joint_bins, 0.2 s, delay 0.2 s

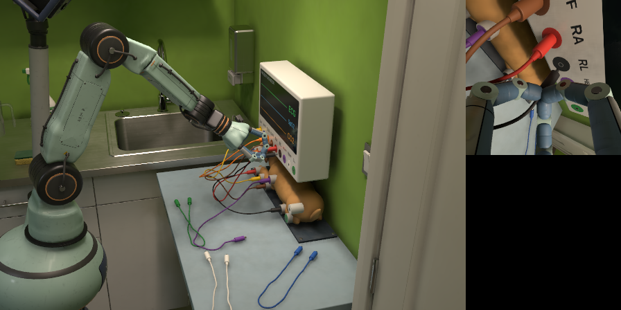R joints -16 14 116 78 -25 -14, 585 69 203, 77 -19 -61, 26 -78 57, 1, tips 0 -10 133, 5 2 130, -8 6 133. Torso joints 282. Camera 130 -1302 887, 23 88 -43, 97 -25 -1

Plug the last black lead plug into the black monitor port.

130 130 125 130 130 125 0 128 128 128 128 128 128 128 128 128 128
